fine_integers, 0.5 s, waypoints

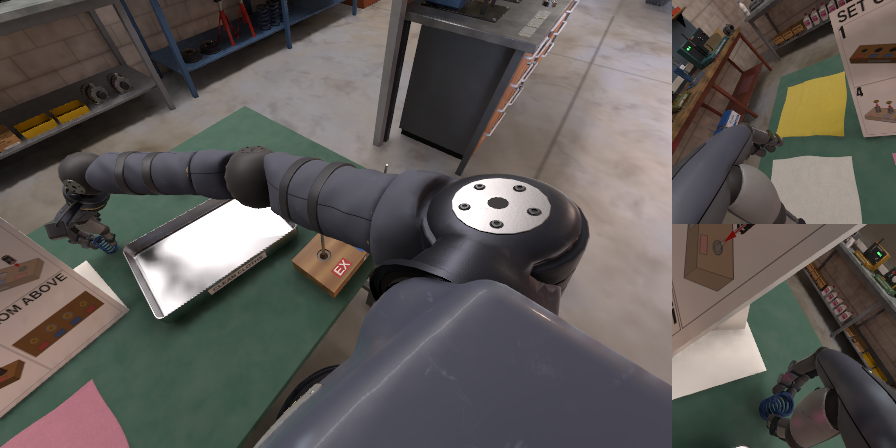R 711 41 44, 0 0 -100, 74 67 0, 21, tips 15 27 124, 24 63 126, 6 63 125, -10 43 56, -22 42 51. L 370 560 241, 0 0 -100, -82 -57 0, 96, tips 15 12 123, 21 -106 124, 4 -106 125, -13 -107 122, -28 -104 102. Base. Head -50 55. Camera 97 -55 574, 37 -44 -82, -77 -64 0
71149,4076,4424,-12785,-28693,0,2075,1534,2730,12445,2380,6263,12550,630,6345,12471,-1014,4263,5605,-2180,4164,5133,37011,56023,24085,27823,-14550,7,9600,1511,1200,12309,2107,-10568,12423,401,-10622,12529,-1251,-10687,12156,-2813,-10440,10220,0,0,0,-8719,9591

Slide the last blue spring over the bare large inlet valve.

68680,645,10033,-12779,-28692,-18,592,1695,3719,12235,2248,5643,12359,624,6125,12381,-1061,4224,5628,-2100,4126,5126,36986,55986,24116,27829,-14553,8,9600,1511,1199,12309,2107,-10568,12423,401,-10622,12529,-1251,-10687,12156,-2813,-10440,10220,0,-5,0,-8714,9590
